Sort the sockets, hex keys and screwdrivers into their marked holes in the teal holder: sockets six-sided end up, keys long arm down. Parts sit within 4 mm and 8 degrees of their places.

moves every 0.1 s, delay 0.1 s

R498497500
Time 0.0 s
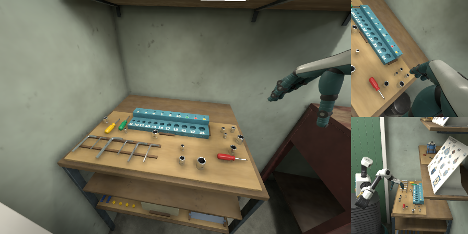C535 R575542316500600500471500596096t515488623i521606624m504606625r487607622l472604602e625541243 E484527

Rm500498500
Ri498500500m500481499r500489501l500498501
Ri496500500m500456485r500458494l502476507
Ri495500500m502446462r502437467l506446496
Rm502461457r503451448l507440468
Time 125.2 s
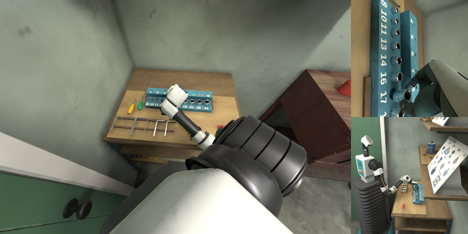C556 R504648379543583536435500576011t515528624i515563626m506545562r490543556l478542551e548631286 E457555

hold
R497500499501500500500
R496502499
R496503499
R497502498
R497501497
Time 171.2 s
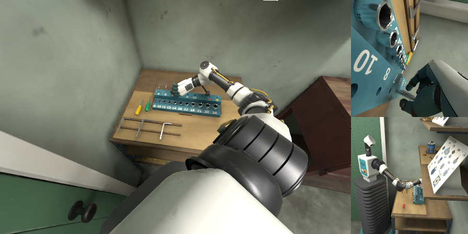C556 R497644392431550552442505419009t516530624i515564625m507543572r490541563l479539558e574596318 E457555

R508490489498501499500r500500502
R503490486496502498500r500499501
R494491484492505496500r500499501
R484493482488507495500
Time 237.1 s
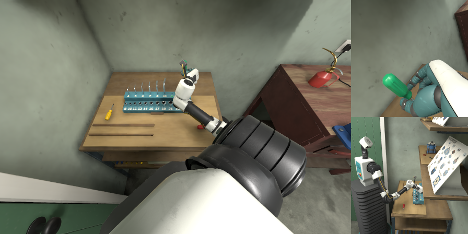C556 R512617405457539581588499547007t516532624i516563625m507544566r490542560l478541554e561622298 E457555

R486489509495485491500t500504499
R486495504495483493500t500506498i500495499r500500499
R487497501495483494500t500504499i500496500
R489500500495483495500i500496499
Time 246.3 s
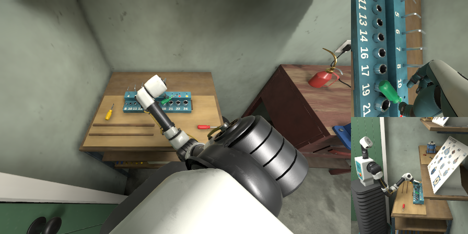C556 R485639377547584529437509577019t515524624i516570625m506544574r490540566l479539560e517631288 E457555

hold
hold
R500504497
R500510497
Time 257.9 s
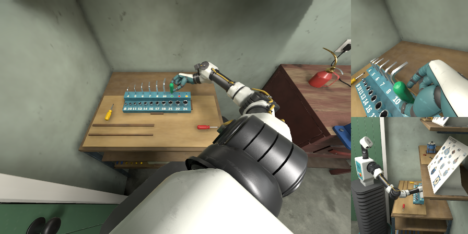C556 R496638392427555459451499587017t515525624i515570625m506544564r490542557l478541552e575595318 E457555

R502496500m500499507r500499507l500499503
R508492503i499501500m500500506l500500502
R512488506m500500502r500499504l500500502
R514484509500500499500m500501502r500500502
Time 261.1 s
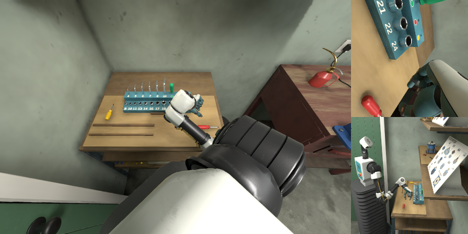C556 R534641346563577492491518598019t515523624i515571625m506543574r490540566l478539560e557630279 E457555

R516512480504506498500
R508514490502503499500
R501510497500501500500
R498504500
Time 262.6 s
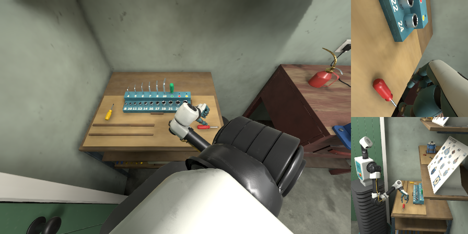C556 R540647340564576491499513599019t515523624i515571625m506543574r490540566l478539560e562630267 E457555

R499509499
R500511498
R500511498500499500500
R499511498
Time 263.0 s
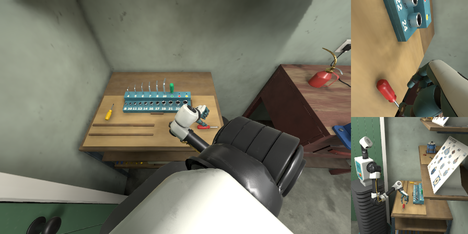C556 R540650340564576491499513599019t515523624i515571625m506543574r490540566l478539560e562630265 E457555

R499511498
R499510498
R499510498
R498511499
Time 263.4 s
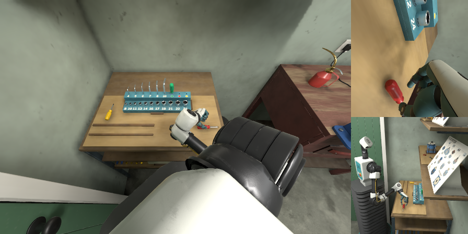C556 R540655339564576491498513599019t515523624i515571625m506543574r490540566l478539560e562630262 E457555

R498511499
R499510498
R499507498
R499504499
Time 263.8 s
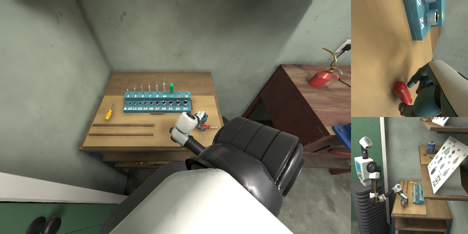C556 R540660338564576491498513599019t515523624i515571625m506543574r490540566l478539560e562630260 E457555

hold
Ri501500501
hold
Rt500504500i501496500
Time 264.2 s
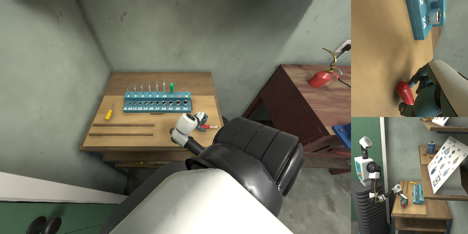C556 R540661338564576492498512599019t515523624i514570625m506543574r490540566l478539560e562630260 E457555

Ri501495500
R499500500t500504500
R499500499t500504500i500495500
Rt500504500i500494500
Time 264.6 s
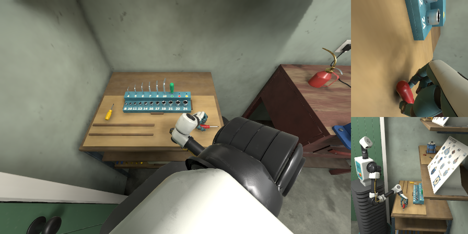C556 R540661339564576492498512599015t515527624i515569626m506543574r490540566l478539560e562630260 E457555

Rt500504500i501494500
Rt500499500i500497499
Rt500503499i501493498m500500499r500500499l500500499
Rt501508498i502490497m500500497r500500497l501500497
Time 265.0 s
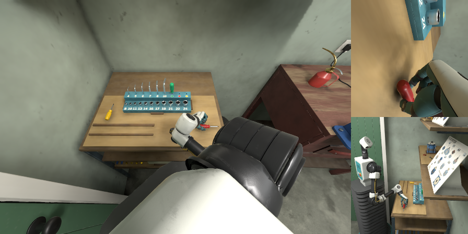C556 R540661338564576492498512599011t515529624i515566626m506543574r490540566l478539560e562630259 E457555

Rt502512497i502489497
Rm500500497r500500497l501501497
Rm500500497r500500497
Rm500500497r500500497l500500498
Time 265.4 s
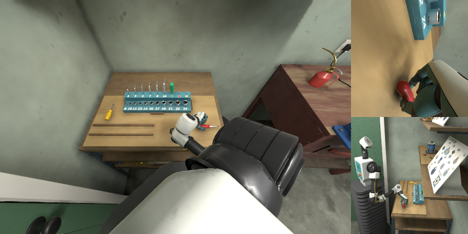C556 R540661338564576492498512599009t515530624i515564625m507543571r490540563l479540557e562630259 E457555

Ri501490497m500500497r500500497l500500498
Rm500500497r500500497l500500498
hold
R498499500m500500497r500501498l500501498
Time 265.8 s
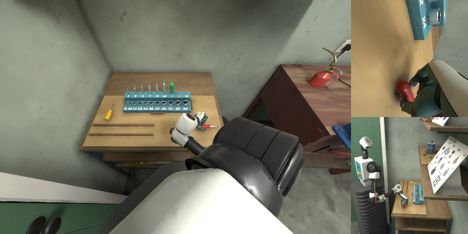C556 R540661338564576492498512599009t515530624i515564625m507544567r490540559l479540554e562630259 E457555

R498494500
R498487500
R499484500t500507498i501494499m500501498r500501499l500501499
R499485499t499505499i500497500m500501500
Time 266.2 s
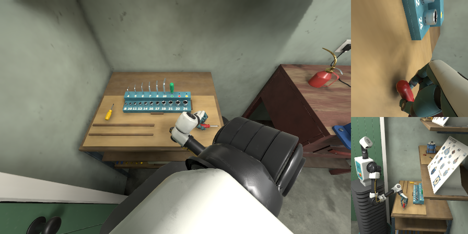C556 R540658338564576492498513599009t516530624i515564625m507544564r490541558l478541552e562630260 E457555

Rm500500501r500501500l501500501
R498496500t500504499i501495499m500500502r500500501l501499502
Rm500500502r500500502
hold
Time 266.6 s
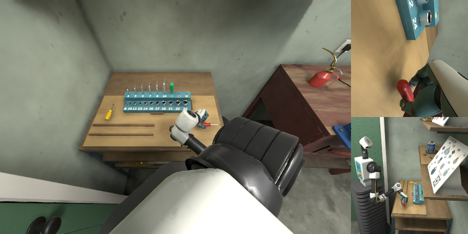C556 R540655338564576492498513599010t515530624i515565626m507544565r490542558l479541553e562630261 E457555

R499497500
R497487503
R494477508500499500500
R487470518498497501500
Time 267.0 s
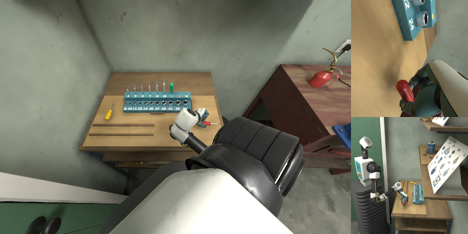C556 R539652339564576492498513599010t516530624i515565626m507544566r490542559l479541553e562630263 E457555

R479468527495494502500
R473474534492491504500
R470482537490490507500
R472488534490489510500
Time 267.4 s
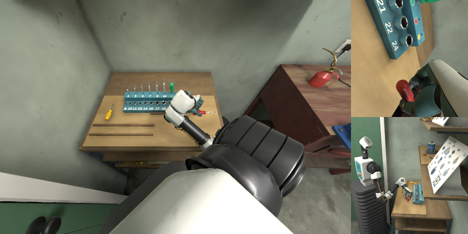C556 R529641353560579491485523596010t516530624i515565626m507544566r490542559l479541553e555630285 E457555

R475491529490490513500t500506499i501494499m500500501
R480493524491491515500t500507498i501493498m499500500r499500499
R483492521491492516500t500508498i501492498m500500499r499501498l500500499
R484491519491494517500t500509497i501491497m500501498l500501498
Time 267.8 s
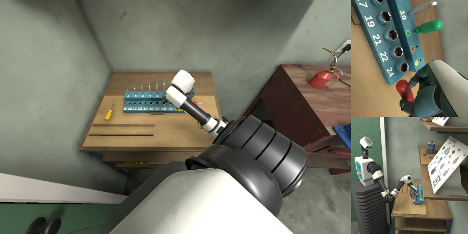C556 R521639363548587487469531590010t516530624i516564625m506544566r490542559l479541553e558623298 E457555

R485491517491495517500t500510497i501490497m500501498r500501498
R486489516492496518500t500511497
R487488515492497518500m500500499
R488488515492497519500m500500499
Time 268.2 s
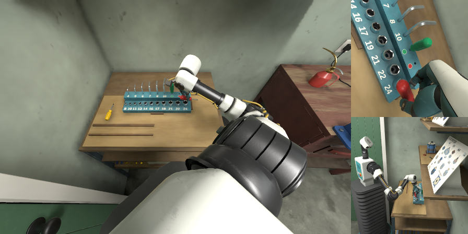C556 R514635370528594478455533583010t516530624i515564625m506545564r490543556l478542551e573604312 E457555

R488488515492497519500
R489486516492498519500
R490486517493499520500
R491486517494500519500
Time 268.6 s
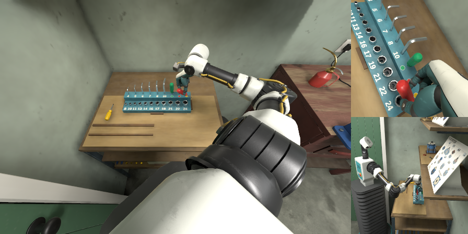C556 R509630376504594467443529577010t515530624i515564625m507545563r490543556l478542551e581584319 E457555

R493486516494500519500
R494486516494499519500t500509498i501492498r500501499l500500499
R495486516494500519500t500508498i501493498
R495487515494500519500t500504499i501497499m500500501r500500501l500500501
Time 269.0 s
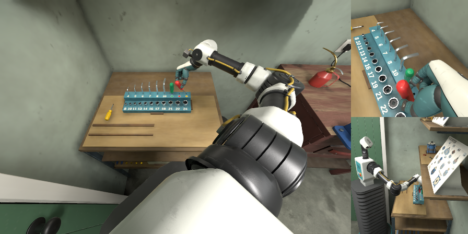C556 R505624383479588458436520574010t515530624i515564625m507545563r490543556l478542551e582577322 E457555

R498488515495500519500m500499502r500499502l501499502
R500491514495500519500m500499503r500499502
R502494513495500519500r500499502l501499502
R505502510495500517500
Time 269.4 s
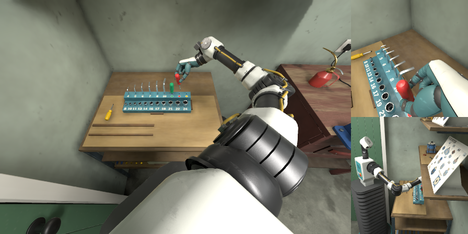C556 R504620389456575451432507573010t515530624i516565625m507544565r490542558l479541553e579580323 E457555

R507510507496500514500
R507515502498500509500
R505515499
R502508498
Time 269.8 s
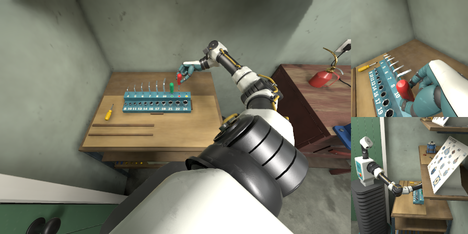C556 R506624392444564448431498573010t515530624i516565625m507544566r490542559l479540554e574586324 E457555

hold
hold
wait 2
R501498498
hold
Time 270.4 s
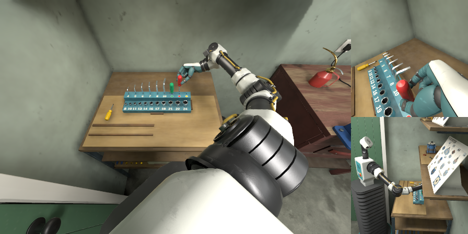C556 R507626392444564448431499573010t515530624i516565625m507544566r490542559l479540554e574587324 E457555

hold
hold
R499501497499500499500
R498504496498500499500
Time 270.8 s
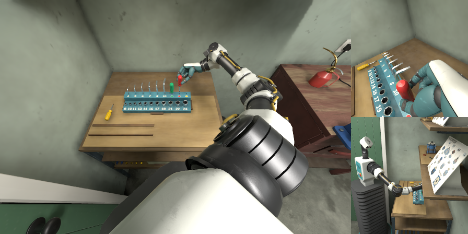C556 R507626392444564448431499573010t515530624i516565625m507544566r490542559l479540554e574587324 E457555

R498506497
R499506499499500500500
R500505499
R499504498
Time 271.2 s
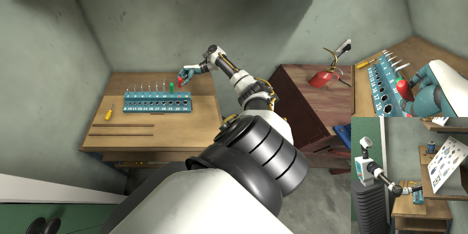C556 R507629392444563446431501573010t515530624i516565625m507544566r490542559l479540554e573589324 E457555

R499502498
hold
hold
R500504499
R500510499
